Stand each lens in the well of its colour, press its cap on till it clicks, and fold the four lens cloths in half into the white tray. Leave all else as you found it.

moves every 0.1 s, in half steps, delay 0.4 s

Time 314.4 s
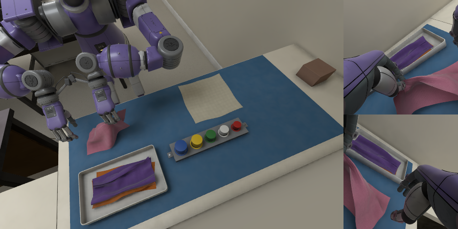C557 R387640325503600494526494404046t514516624i522578626m504576625r487577622e302586354 L426635335502600496468504595000t517450621i521437625m504441624r488442622e489597380

R518538527497512496500
R517540524499512497500e534532486
R516542522499510497500e543510477
R514538516498510499500e550480463
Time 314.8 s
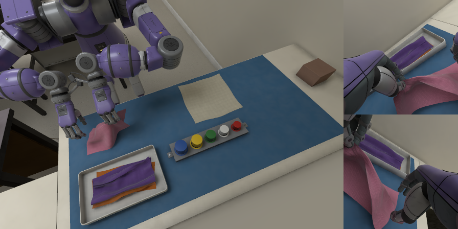C557 R390647330504600494519493402046t515516624i521577625m504577625r487578621e308592351 L426635335502600496468504595000t517450621i521437625m504441624r488442622e489597380

R511532510498508499500e553460458
R506528505500506500500e547464466
R504524502500506500500e540474475
R502516501e528482485
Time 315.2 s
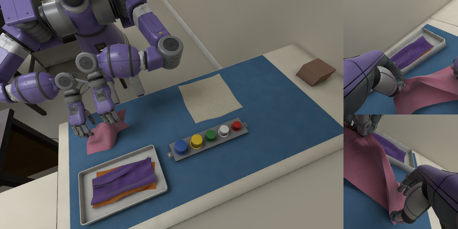C557 R394656336505599491510491401046t515516624i521577625m504577625r487578621e315598347 L426635335502600496468504595000t517450621i521437625m504441624r488442622e489597380

R502510501500502500500e518490491
R501506503e509496496
hold
hold
